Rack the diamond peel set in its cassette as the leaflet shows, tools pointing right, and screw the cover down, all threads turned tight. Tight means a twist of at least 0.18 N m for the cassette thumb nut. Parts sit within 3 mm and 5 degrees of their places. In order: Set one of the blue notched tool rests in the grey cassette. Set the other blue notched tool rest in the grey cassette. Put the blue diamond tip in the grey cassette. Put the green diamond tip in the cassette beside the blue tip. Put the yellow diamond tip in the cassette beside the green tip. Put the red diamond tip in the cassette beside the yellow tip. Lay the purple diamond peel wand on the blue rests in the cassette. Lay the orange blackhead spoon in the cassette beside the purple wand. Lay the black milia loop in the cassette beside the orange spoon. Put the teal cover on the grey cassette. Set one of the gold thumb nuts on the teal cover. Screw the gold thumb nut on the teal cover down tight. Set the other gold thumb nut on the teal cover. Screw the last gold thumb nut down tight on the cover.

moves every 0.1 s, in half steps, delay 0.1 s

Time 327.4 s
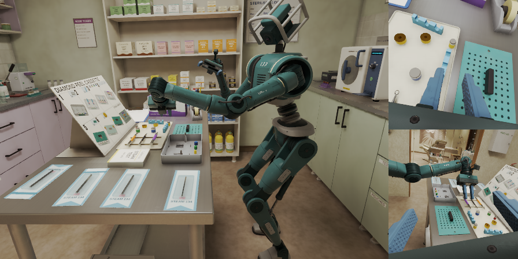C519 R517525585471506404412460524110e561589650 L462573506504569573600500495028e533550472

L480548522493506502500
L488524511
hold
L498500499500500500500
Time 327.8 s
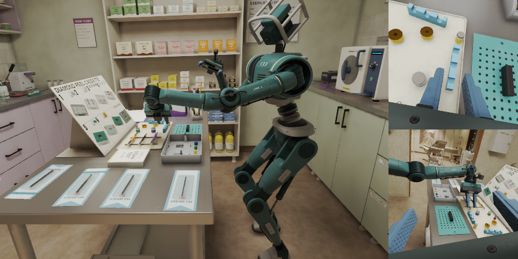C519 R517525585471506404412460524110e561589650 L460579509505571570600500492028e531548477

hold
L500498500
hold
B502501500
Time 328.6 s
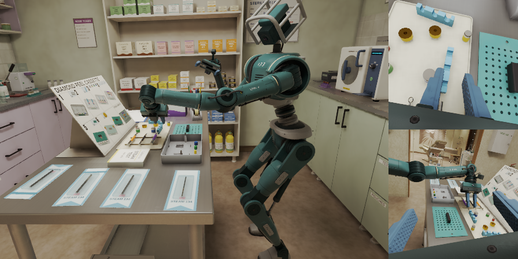C519 R510525581471506404412460524110e554589646 L452579504506571570600500492028e523548473

hold
hold
hold
hold
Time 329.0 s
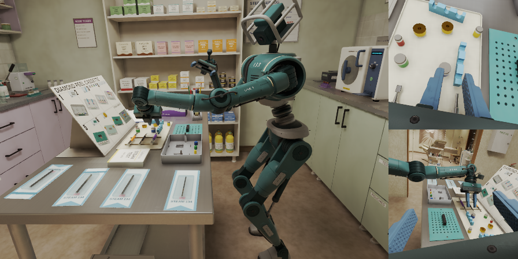C519 R508524580471506404412459524110e552589644 L450578503505571570600500492028e521548472

hold
hold
L506494512
L513492526497500500500
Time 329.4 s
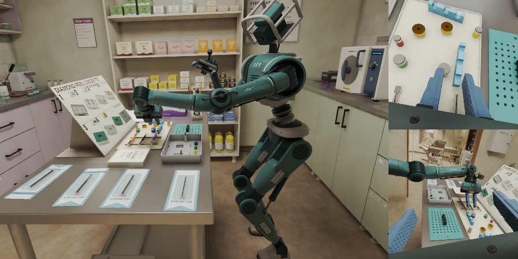C519 R507525580471506404412460524110e552589644 L450578504505571570600500492028e521549472

L517498537494498501500
L517508542493498502500
L513526544492500501500
L510540539493500499500
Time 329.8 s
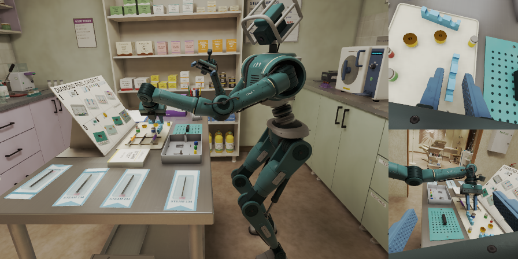C519 R507525580471506404412460524110e552589644 L453580512504575566600500493028e524556471

L505540529
L502532520497500500500
L501520508
hold
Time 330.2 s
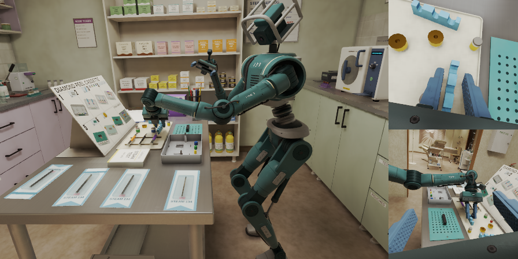C519 R507525580471506404412460524110e552589644 L454587517504576564600500493028e525559473

L500500500
hold
L500500500500500500472
hold
hold
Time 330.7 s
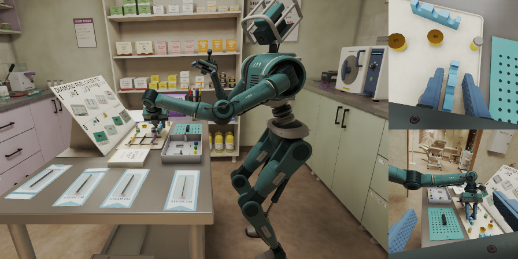C519 R507525580471506404412460524110e552589644 L454587517504576564600500493020e525560473

hold
hold
hold
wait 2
L501478498500498500500
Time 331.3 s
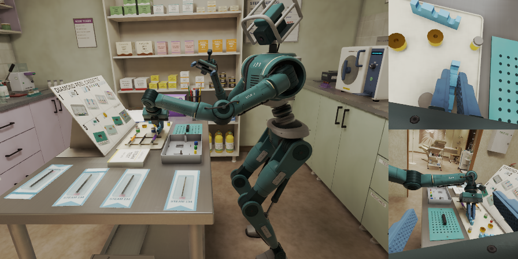C519 R507525580471506404412460524110e552589644 L454587517504576564600500493011e525560473

L503456490500494500500
L512450456500478500500
L523460424502460501500e549534427
L528470405503446500500
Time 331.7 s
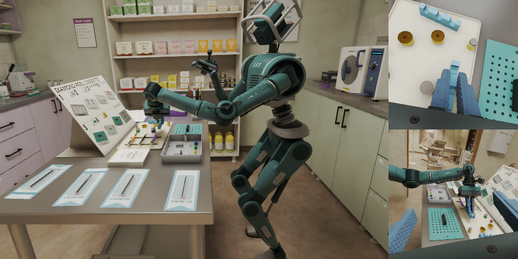C519 R507525580471506404412460524110e552589644 L457578508493577564600501510011e530562463

L530478403501442498500
L528482405501440498500
L528484405501440498500
L530486403500440500500e576512441
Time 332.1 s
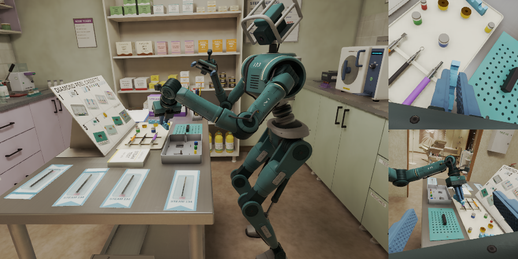C519 R507525580471506404412460524110e552589644 L463574487467576555585500552011e547567446

L528488402500440500500
L528490402500440500500
L528494402501440498500
L529500400501440498500e571496463
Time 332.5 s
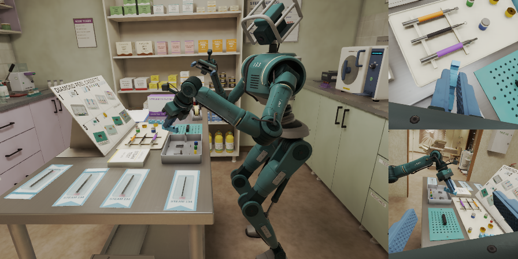C519 R507525580471506404412460524110e552589644 L469572466446577535554500584011e563567435

L529508400500440500500e568498470
L528522405500440500500
L525536412500442500500
L518548437500460500500
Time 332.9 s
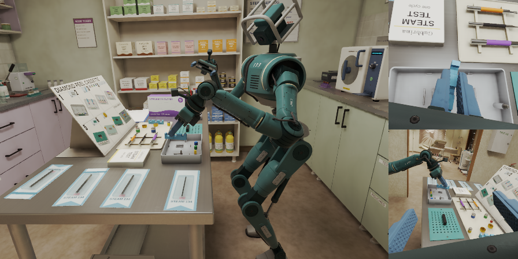C519 R507525580471506404412460524110e552590644 L476576446436576509514500599011e577567430

L509550466500480500500
L503532487498492499500
L501512496
L500502500500500500500
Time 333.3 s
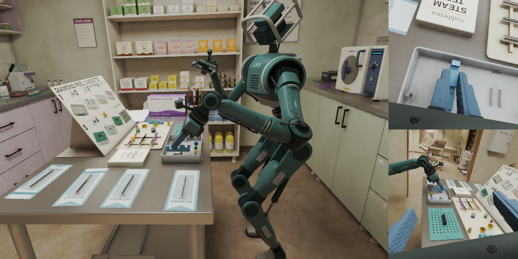C519 R507525580471506404412460524110e552589644 L477583441436577502504500600011e581569430

hold
L499500502498500499500
L494506501486500489500
L492512501475500480500
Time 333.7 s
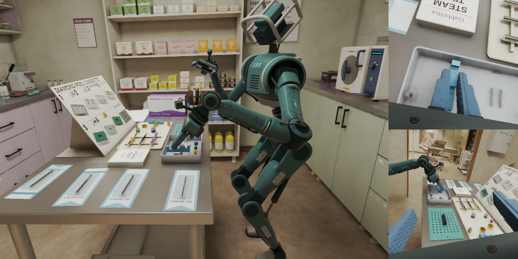C519 R508525580471506404412459524110e552590644 L476583441438579500504504600011e579569430

L493512499480500484500
L497508500489500494500
L500506500497500503500
L499506502499500507500
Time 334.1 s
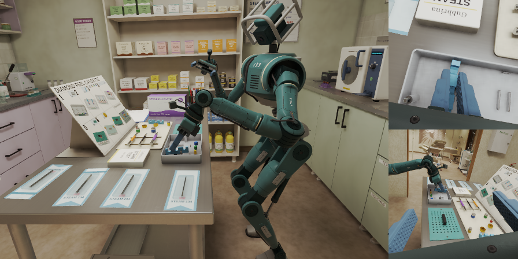C519 R507525580471506404412460524110e552590644 L476585441443582492505513599011e575567430

L497504500502500510500
L499500502508500509500
L500500500515500510500
L501502498519500508500
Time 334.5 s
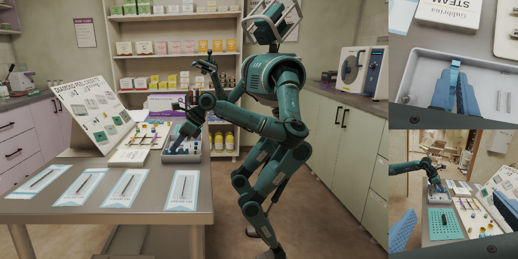C519 R507525580471506404412460524110e552590644 L475586441438578496504508600011e579569430

L501502498515500504500
hold
hold
hold
hold
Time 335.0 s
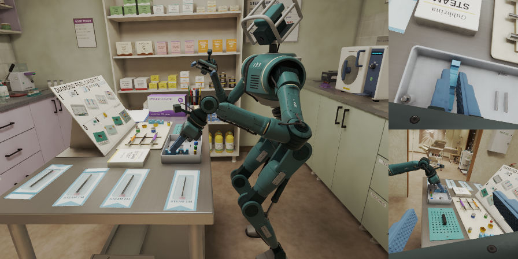C519 R507525580471506404412460524110e552590644 L476586441436577501504502600011e580569430

hold
L500502503
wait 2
L500502503
L502506501
L502508501
hold
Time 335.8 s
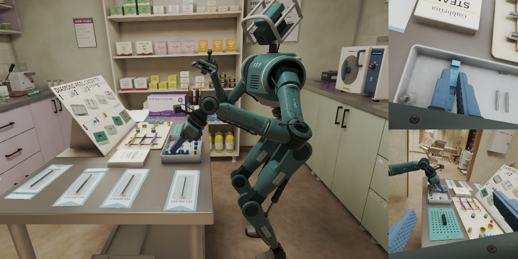C519 R507525580471506404412460524110e552590644 L476587441436577501504502600011e581570430

hold
L499502502500500500513
hold
L500498500
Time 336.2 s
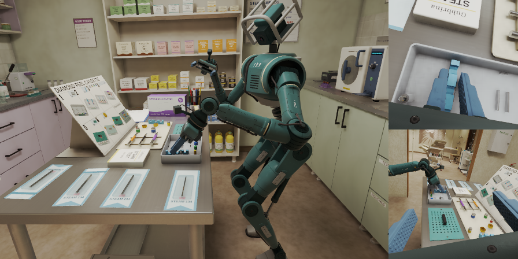C519 R507525580471506404412460524110e552590644 L476587441436577501504502600024e581570431

hold
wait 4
L500500497
hold
hold
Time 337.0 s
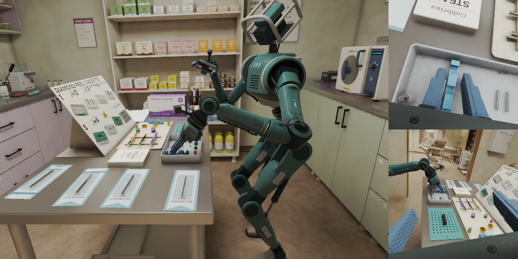C519 R507525580471506404412460524110e552590644 L476587441436577501504502600024e581570430

hold
L506482499e500500500
L510460500
L507434501
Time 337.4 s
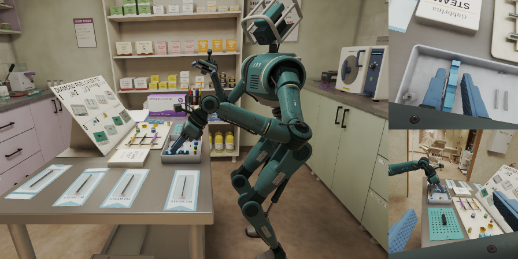C519 R507525580471506404412460524110e552589644 L477583441436577501504502600024e581569430

L501418498
L496428499
L492446501
L492472501
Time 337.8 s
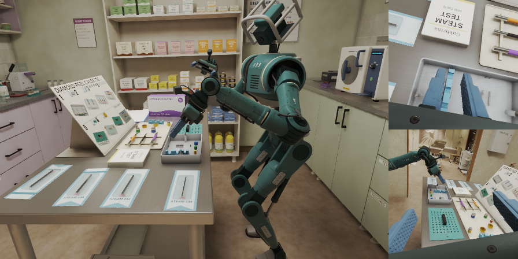C519 R507525580471506404412460524110e552590644 L476568441436577501504502600024e576563428

hold
L500500500
hold
hold
R498500499501500498500
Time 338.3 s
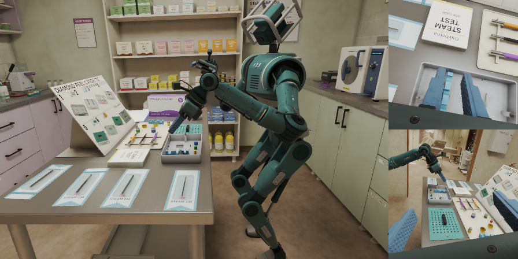C519 R507525580471506404412460524110e552590644 L476567441436577501504502600024e575562428

R493500497504500495500
R485502496509502492500e482474522
R477504497516504487500e477460535
R470504499519508482500e470446543
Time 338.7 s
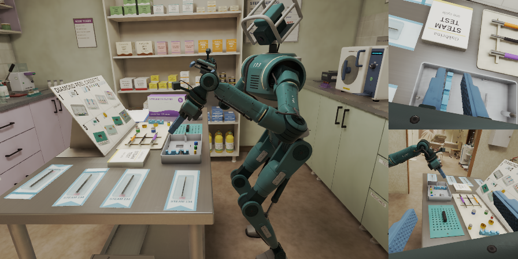C519 R504525579471514405410463522110e548584648 L476567441436577501504502600024e575562428

R459506506523514478500e471434549
R448506517526520475500e473420555
R441506532525528472500e481410559
R436504551525538472500e489404561
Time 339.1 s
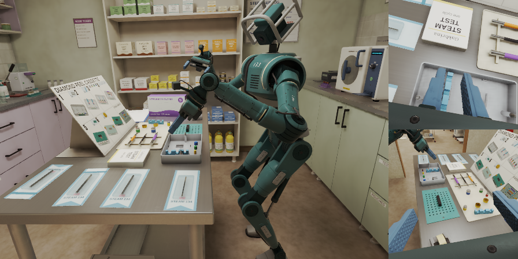C519 R494526582463537415408476530110e542568660 L476567441436577501504502600024e575562428

R431498573523548472500e501400560
R430492593519556474500e515402558
R435486609512560476500e529406557
R442480626508564478500e538412551
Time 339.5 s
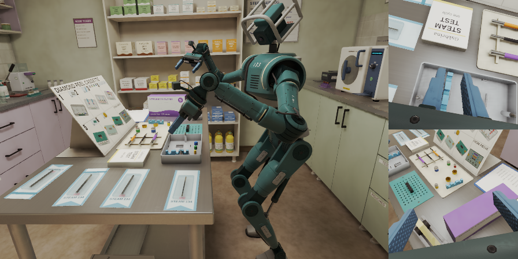C519 R479524601444557440422488561110e545547672 L476567441436577501504502600024e575562428

R455474631503562484500e544428541
R470472630499558489500e548442536 Le499500502
R480476623495554491500e547452531
R490480605493546492500e538466523
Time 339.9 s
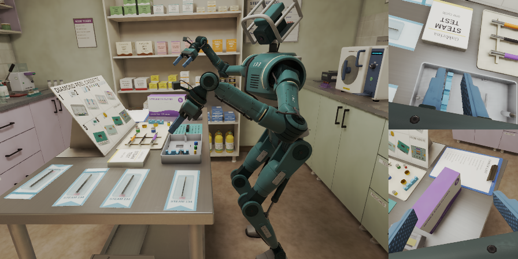C519 R472519628430563467454496589110e555534680 L476567441436577501504502600024e575562428

R496482581495534496500e531474515
R500490554497524497500e521488512
R501496527498512499500e510494503
Re503500500
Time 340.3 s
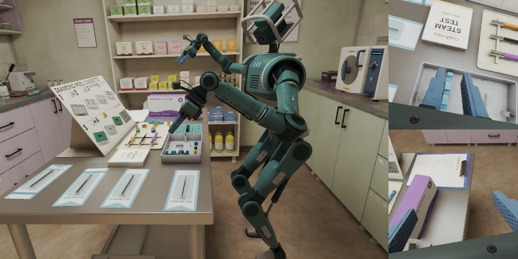C519 R472517641427564478472500596110e560530683 L476567441436577501504502600024e575562428

hold
R498500499
hold
hold
B500504501
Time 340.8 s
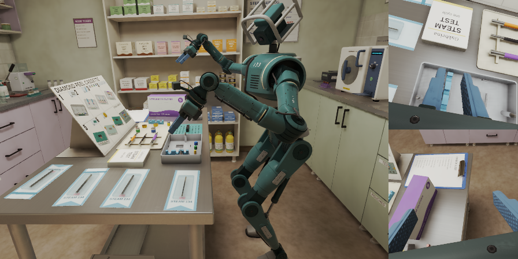C519 R472516641427564478472500596110e560531683 L476567441436577501504502600024e575562428

B500509503
B500514505
B500518506
B500523507
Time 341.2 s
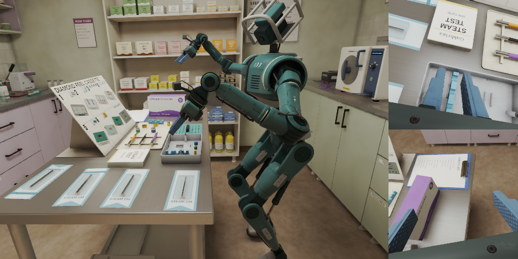C519 R471516635427564477470500596110e558531677 L477567435436577500503502600024e576562422

B500526508
B500530509
B500532510
B500535511
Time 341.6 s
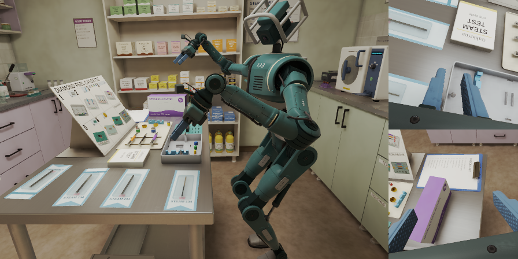C519 R469517620427564476468500595110e555531663 L480567421436577499500502600024e580562409

B500536512
B500538512
B500538512
B500537512
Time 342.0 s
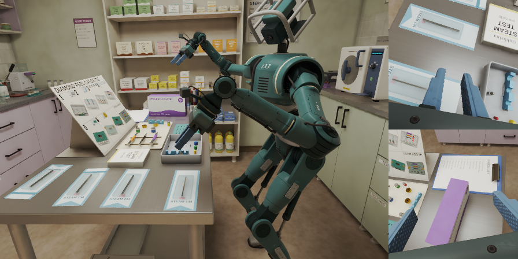C519 R467516600428564473465500594110e552531645 L486567400436577497497502600024e586562392

B500537512
B500535511
B500533510
B500529510
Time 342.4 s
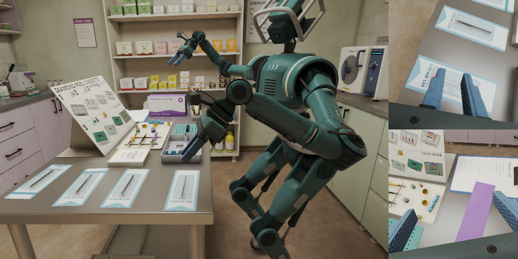C519 R466516579429564471462500592110e549531628 L492567381436577494493502600024e592562377

B501526509
B501522507
B500519506
B500514504
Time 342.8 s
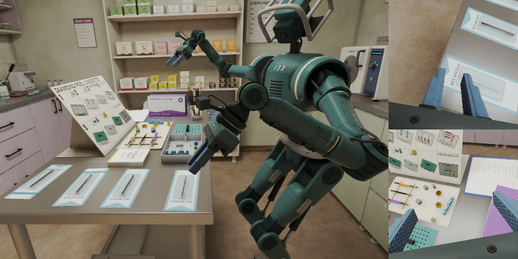C519 R466516565430564469459500591110e548531617 L496567367437577493491502600024e596562366

B500510503
hold
B500502506
B501501518
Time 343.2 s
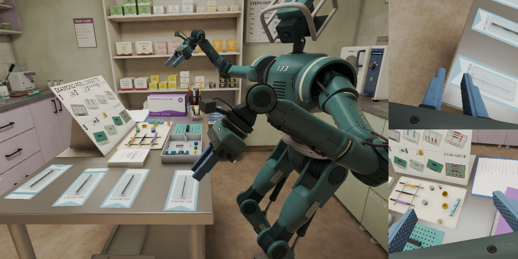C519 R466516560430564468459500591110e547531614 L497567363437577492490502599024e598562364

B502503535
B504505550
B504507561
B504508567
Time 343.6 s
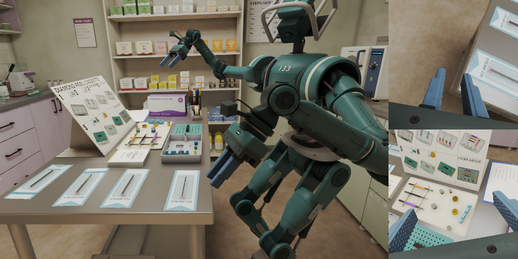C519 R458516542434564460448500586110e530531602 L512567349438577485479502598024e614562361

B504508570
B504507566
B504506559
B504505549
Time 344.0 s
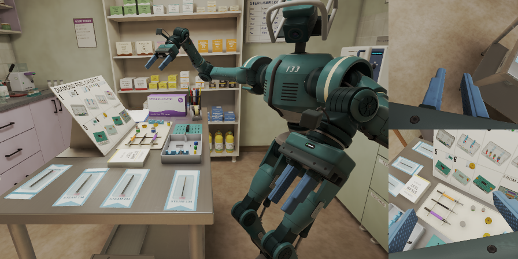C519 R450517507444565448432500574110e509531581 L542567329442577473459502591024e639562362

B502504534
B501502518
hold
hold
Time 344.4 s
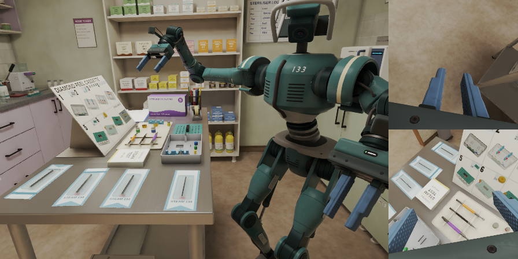C519 R449516491448564444426500567110e503531573 L556567322445577468452501587024e647562363

hold
hold
hold
hold
R499514514501504498460
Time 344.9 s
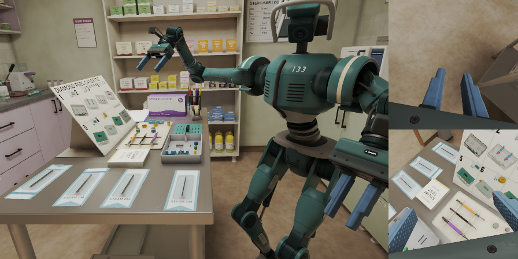C519 R449516492448564444426500567110e503531573 L556567323445577468452502588024e647562363

R500532531504510495460
R501552550510524488460
R500568564515538481460
R499576574516544477460
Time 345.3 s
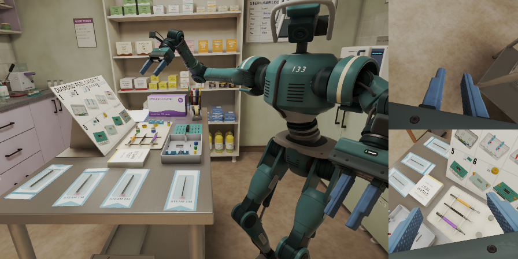C519 R449525500446570454435501576084e508531579 L556567323445577468452502588024e647562363

R501578575515546476460
R499578574513546474460
R499578574511546473466
R499578574510546472500
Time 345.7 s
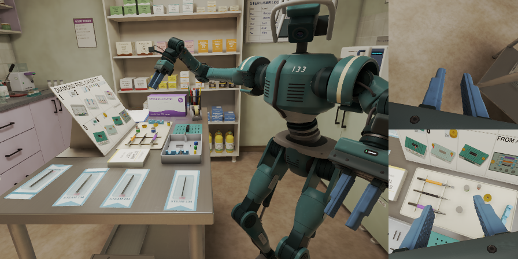C519 R449542516449584480465501594048e512531583 L556567323445577468452502588024e647562363

R501578572507544472500
R499578571504544473500
R497578570503544471500
R496578569500544472500
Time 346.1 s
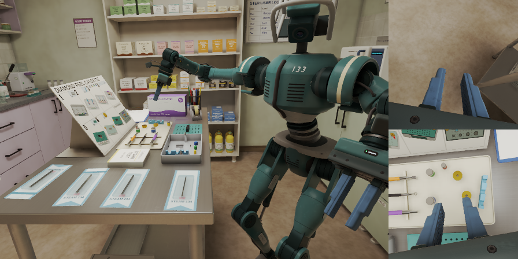C519 R449558531464593498498501600028e515532586 L556567323445577468452502588024e647562363

R497576562497540475500
R495562545497526485500
R492546529499512494500
R494522513
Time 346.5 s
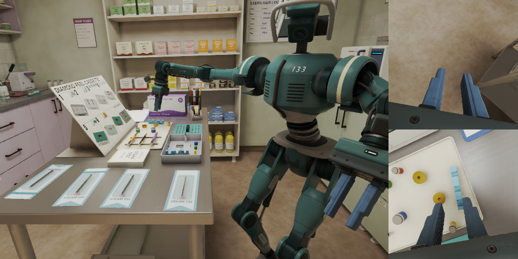C519 R447573543479598503522501598028e516532587 L556567323445577468452502588024e647562363

R499508504
R500500500
hold
R498502499
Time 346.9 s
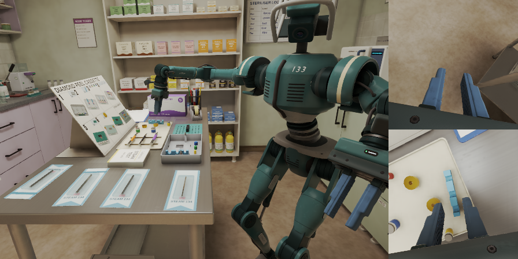C519 R447575544479598504522501597028e517532587 L556567323445577468452502588024e647562363

R493514499
R486528501
R479540504
R476548504
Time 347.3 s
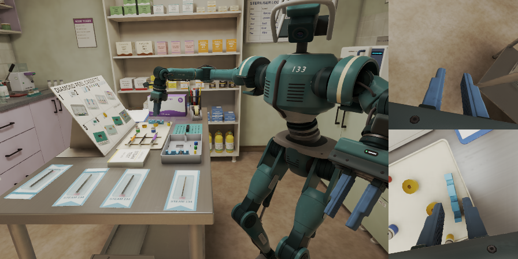C519 R444580544479598503522501597028e515534586 L556567323445577468452502588024e647562363

R479544504
R486534504
R493516502500500500500
R497506500
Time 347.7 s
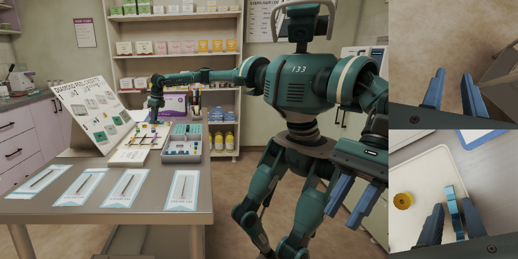C519 R441588545480598504523501597028e514536585 L556567323445577468452502588024e647562363

hold
hold
R500500500500500500472
hold
hold
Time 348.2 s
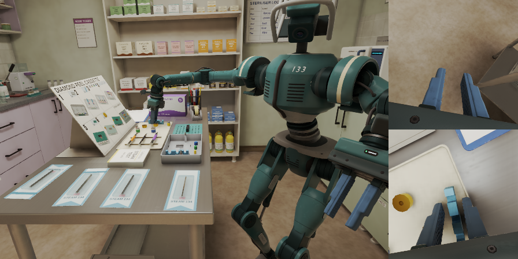C519 R441588545480598504522501597021e514536585 L556567323445577468452502588024e647562363

hold
hold
hold
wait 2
R503478497
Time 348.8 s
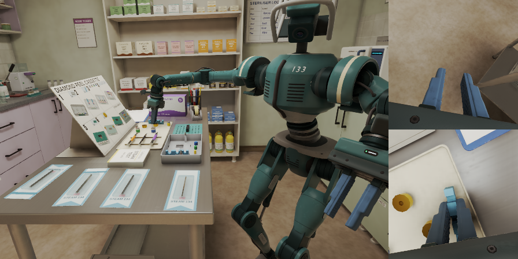C519 R441588545480598504522501597011e514536585 L556567323445577468452502588024e647562363

R505458491500496500500
R515454471500476500500
R526468452500456500500
R528478446500446500500
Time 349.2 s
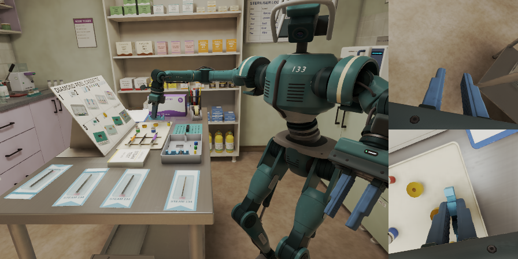C519 R444580539479598500506501600011e514535585 L556567323445577468452502588024e647562363

R527484450498442499500
R527488450498440499500
R526490452500442500500
R525492450500442500500
